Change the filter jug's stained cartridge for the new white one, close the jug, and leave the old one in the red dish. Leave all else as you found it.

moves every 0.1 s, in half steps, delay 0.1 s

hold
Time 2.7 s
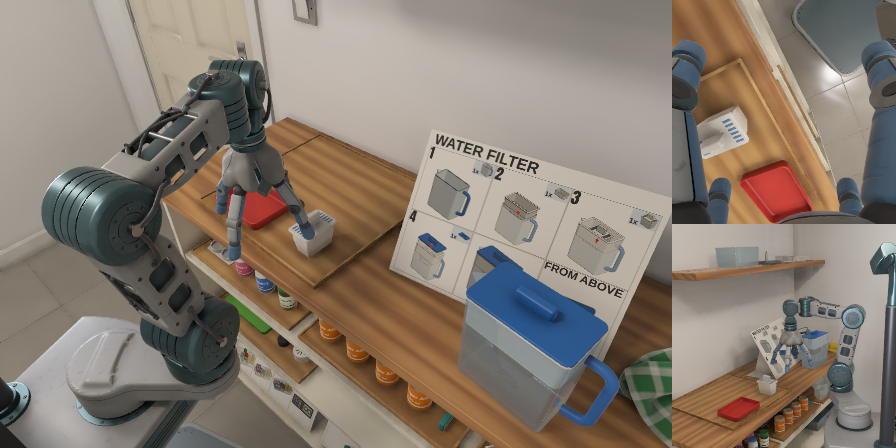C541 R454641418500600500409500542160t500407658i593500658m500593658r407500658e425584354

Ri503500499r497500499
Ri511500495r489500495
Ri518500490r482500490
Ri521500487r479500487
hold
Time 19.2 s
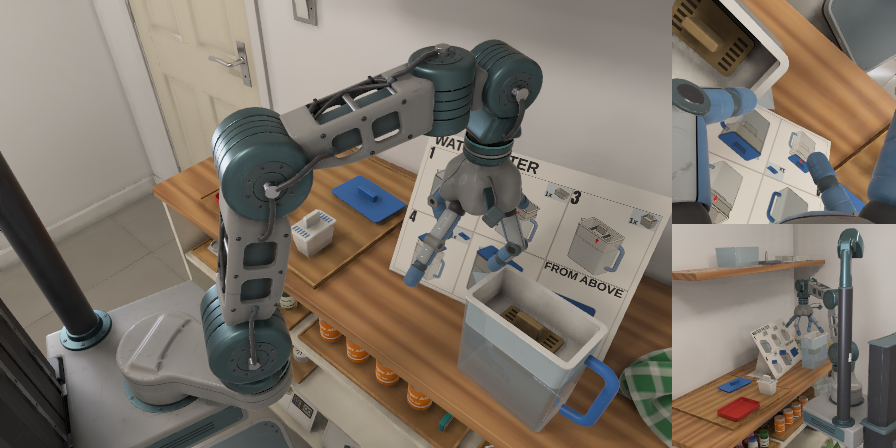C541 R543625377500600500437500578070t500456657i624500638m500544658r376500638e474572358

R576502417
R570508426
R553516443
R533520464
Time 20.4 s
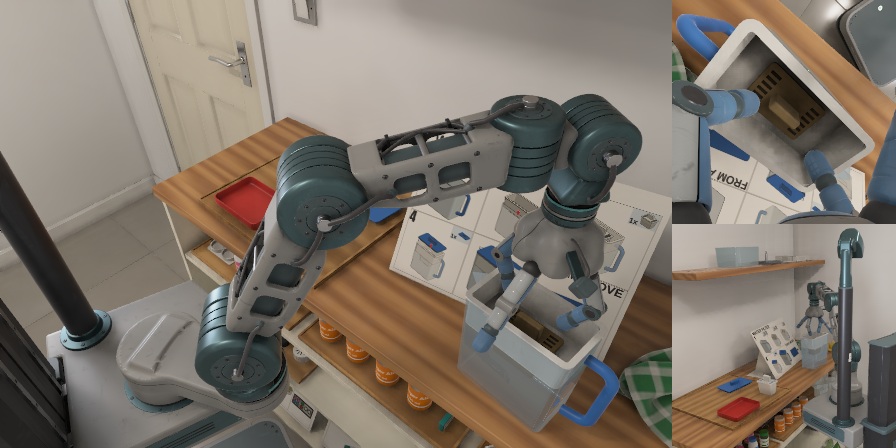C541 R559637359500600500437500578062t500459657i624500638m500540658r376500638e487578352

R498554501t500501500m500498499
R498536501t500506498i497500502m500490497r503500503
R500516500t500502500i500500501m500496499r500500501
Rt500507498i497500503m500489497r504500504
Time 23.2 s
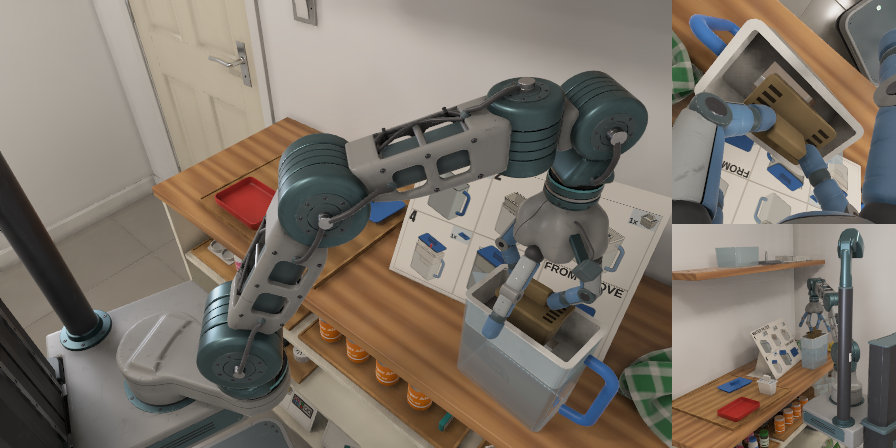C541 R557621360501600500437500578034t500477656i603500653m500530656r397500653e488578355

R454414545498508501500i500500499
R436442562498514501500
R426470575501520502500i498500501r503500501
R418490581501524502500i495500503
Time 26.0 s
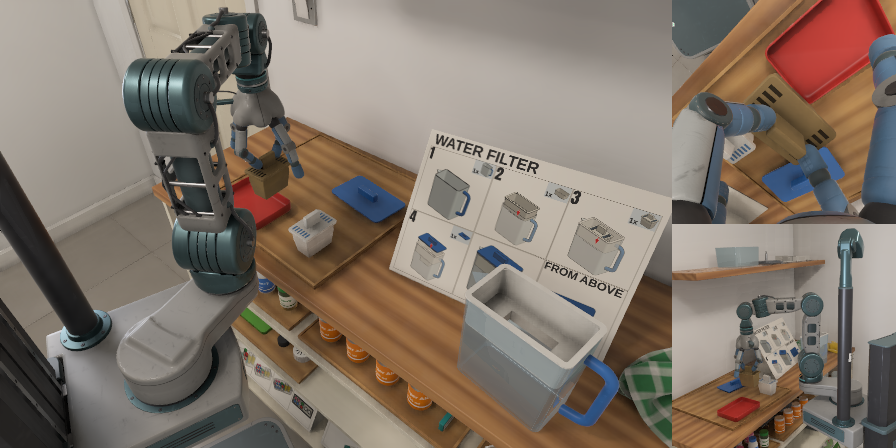C541 R446642473500600499567501574034t500477656i598500655m500530656r403500656e436570402

R437552567503512500500
R456548549503506500500
R474538529
R489522513
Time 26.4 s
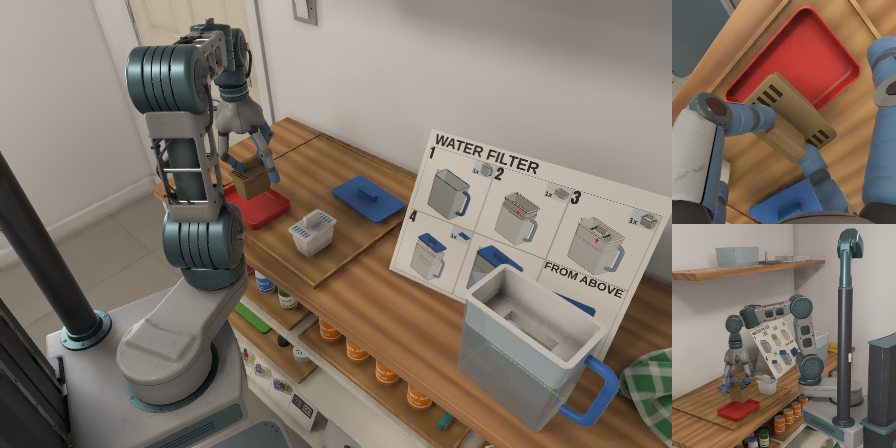C541 R436652483500600499571500570034t500477656i597500656m500530656r403500656e432571414

hold
hold
hold
hold
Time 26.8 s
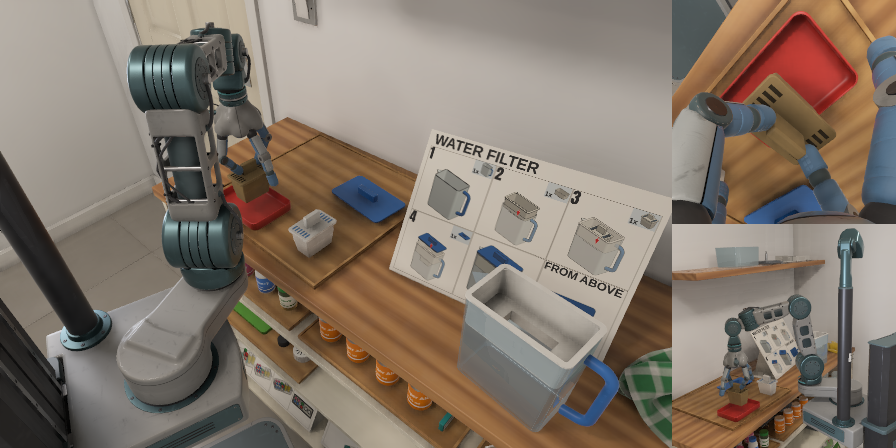C541 R436653484500600500571500570034t500477656i597500656m500530656r403500656e432571414

hold
R496512501
R491526501
R493532500
R496532498
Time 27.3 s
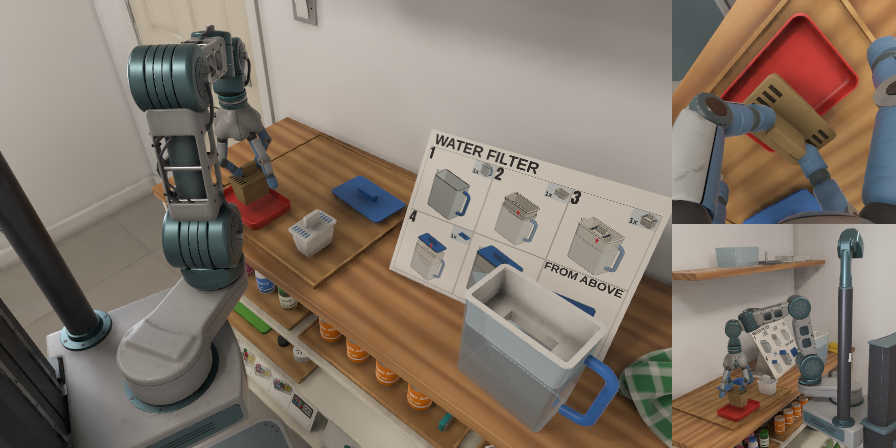C541 R434657484500600500571500570034t500477656i597500656m500530656r403500656e432571416

R499526498
R500518500
R500508500
hold
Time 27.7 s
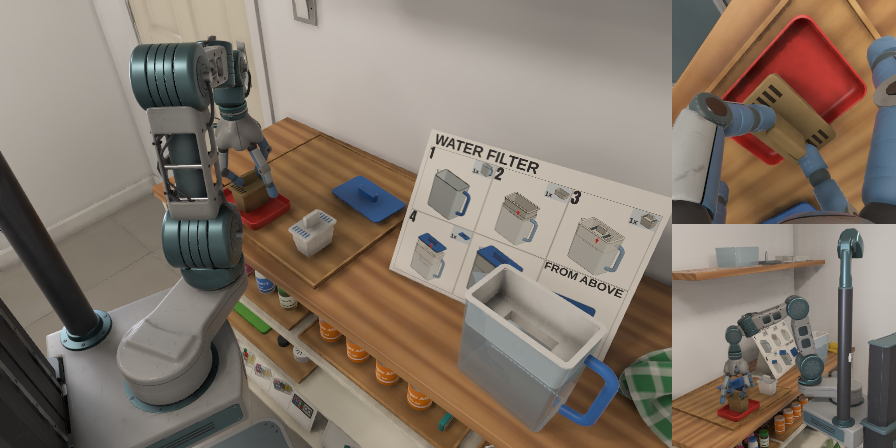C541 R434662484500600500571500570034t500477656i597500656m500530656r403500656e432571417

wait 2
Rt500506498m500490496
R500498500t500501500m500501500
Rt500498500m500502500
R500494500t500496500m500504500
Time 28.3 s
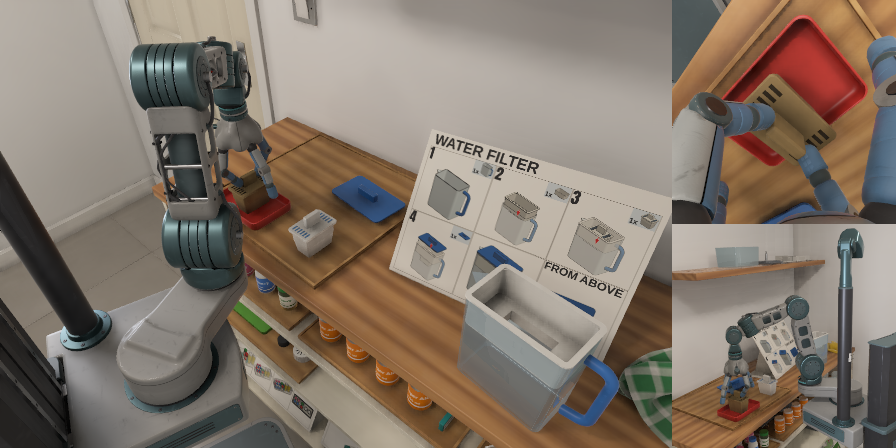C541 R434662484500600500571500570038t500475657i597500656m500532656r403500656e432571417

R502478499t500490500i508500496m500506500r492500496
R502458499t500490500i517500490m500507501r485500492
R507436495i518500489m500502501r485500491
R515422490t500497501i517500489r483500489
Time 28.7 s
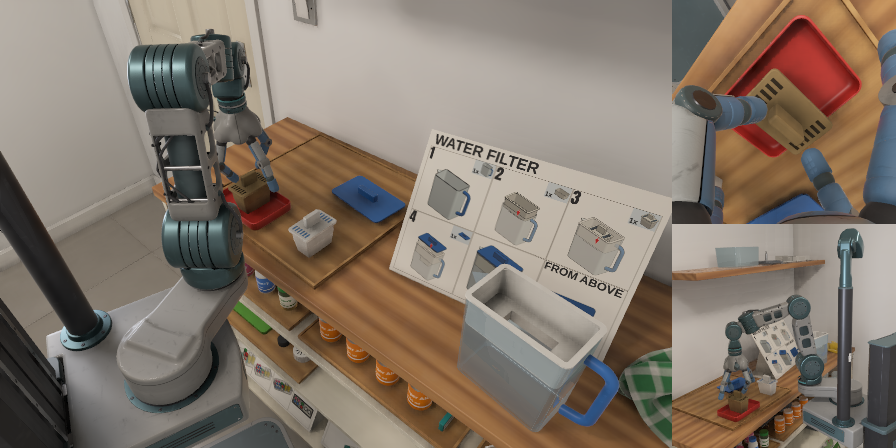C541 R435654484500600500571500570054t500465657i610500648m500538657r391500650e432571414

R535432473i512500491r486500490
R556454455i508500494r490500492
R570478443i504500496r495500495
R574492435
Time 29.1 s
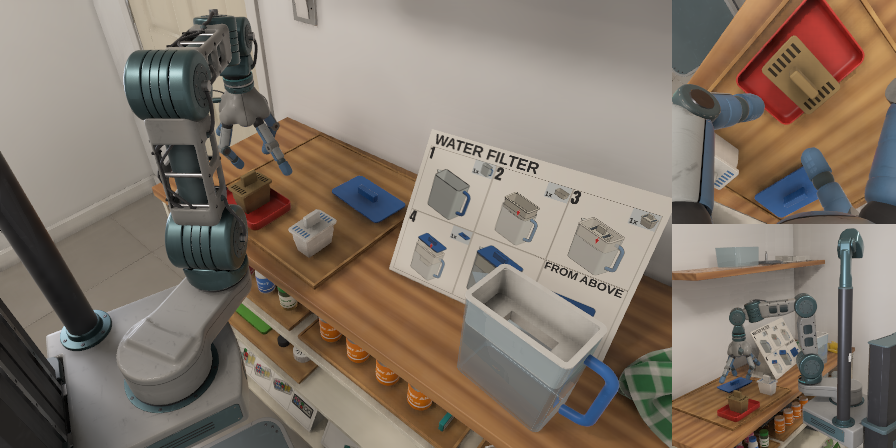C541 R445643475500600500571500570054t500464658i623500640m500536657r378500640e435570404

R574504432
R573510431i501500499r499500499
R569518428
R567522428
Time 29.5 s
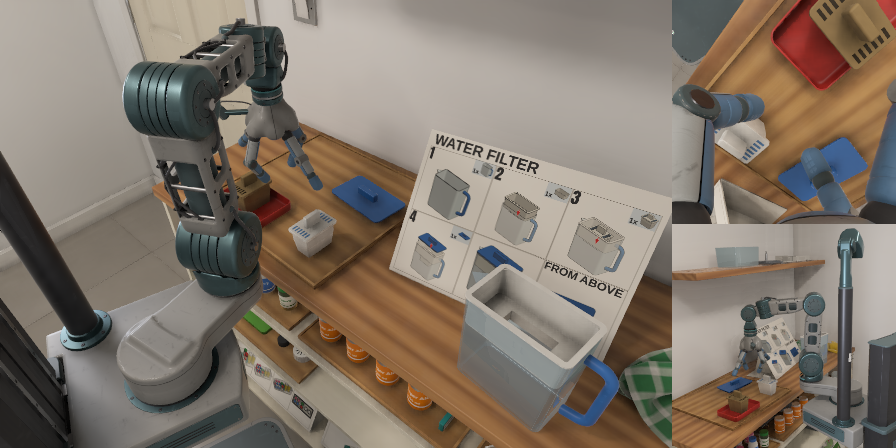C541 R460645461500600500571500571054t500464658i624500638m500536657r376500638e439570392

R565524429
R561524437
R547520452
R530514469
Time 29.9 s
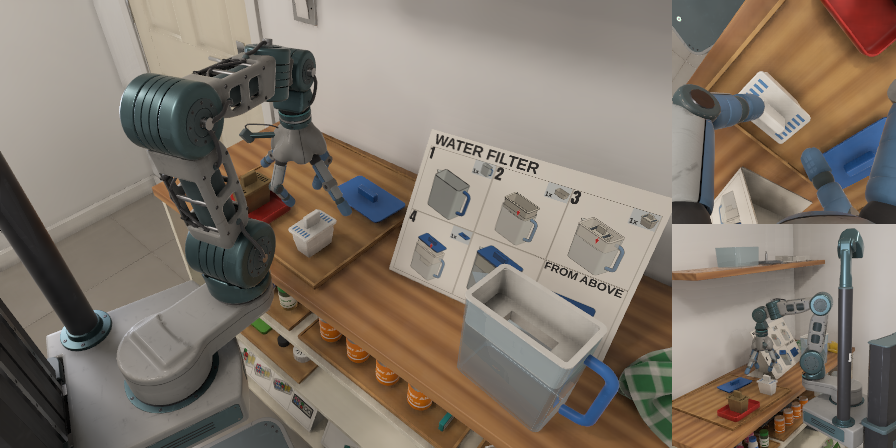C541 R473650448500600500571500571054t500464658i624500638m500536657r376500638e441571385

R514508485
R505504494
hold
hold
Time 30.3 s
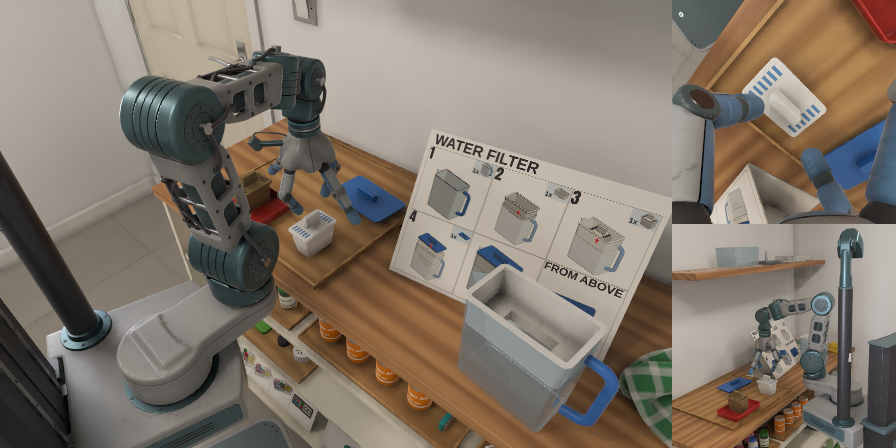C541 R475651446500600500571500570054t500464658i624500638m500536657r376500638e441571384

R497514502
R494530502
R494542502
R496544501
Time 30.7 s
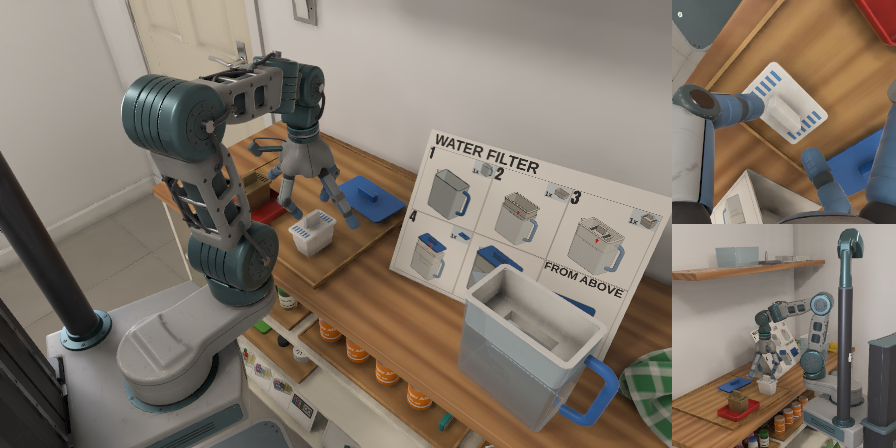C541 R474657446500600500571500570054t500464658i624500638m500536657r376500638e442570385

R497536500
R499526498
hold
R502504499
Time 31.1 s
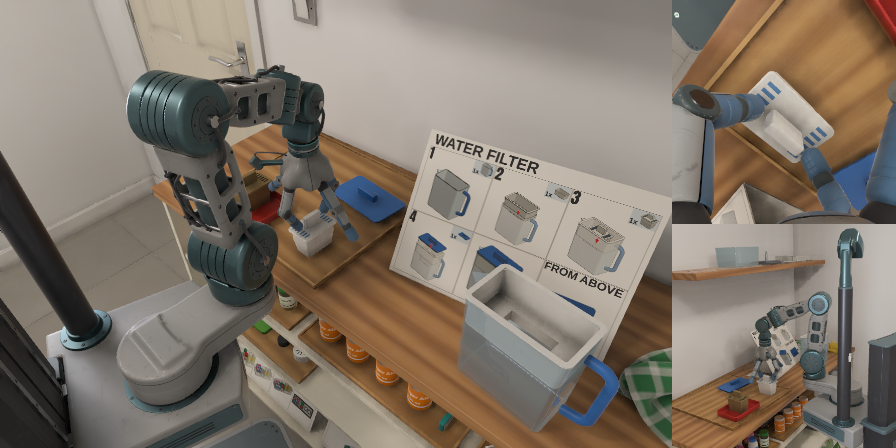C541 R474662446500600500571500570054t500464658i624500638m500536657r376500638e442570387

hold
R500500500
Rt500506500m500496501
hold
Rt500506500m500496501
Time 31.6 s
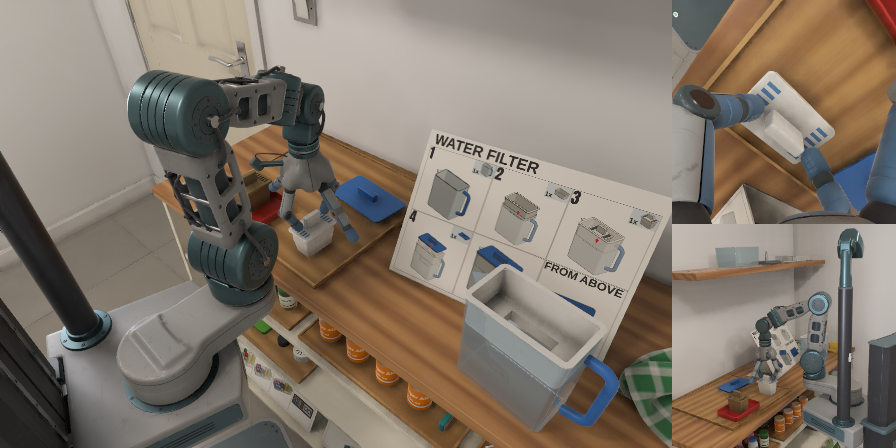C541 R474662446500600500571500570049t500467658i624500638m500535657r376500638e442570387

Rt500506500m500495500
Rt500506500m500494500
Rt500506500m500494500
Rt500502499m500498499
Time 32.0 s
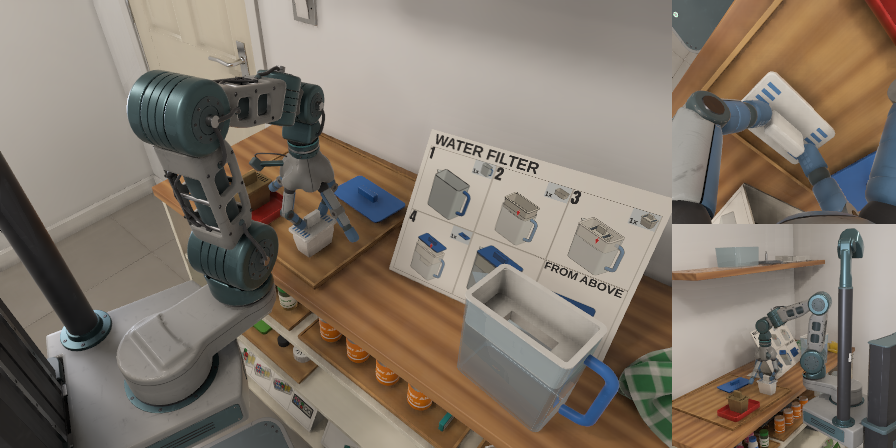C541 R474662446500600500571500570037t500473658i624500638m500530658r376500638e442570387

Rt500507497i499500501m500490496r501500501
Rt500512494i496500504m500481491r504500504
Rt500515492i493500506m500476488r507500506
R500496500i493500506r507500506
R500482500t500514494i493500505m500476489r507500505
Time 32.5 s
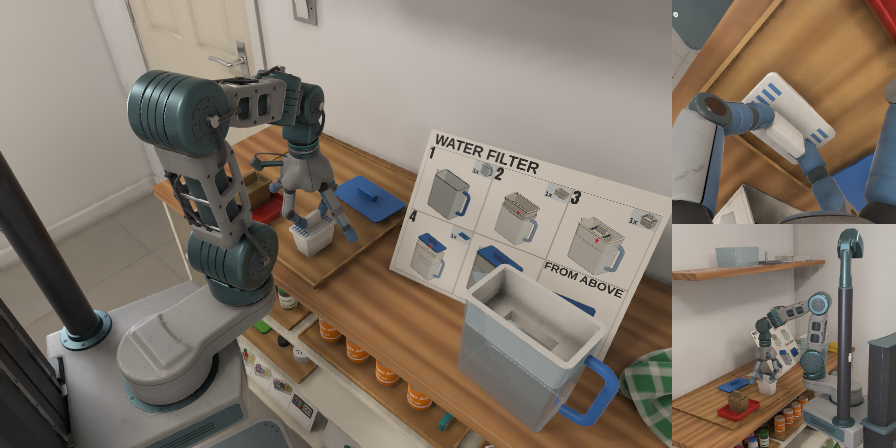C541 R474663446500600500571500570034t500476657i619500642m500529657r381500643e442570387

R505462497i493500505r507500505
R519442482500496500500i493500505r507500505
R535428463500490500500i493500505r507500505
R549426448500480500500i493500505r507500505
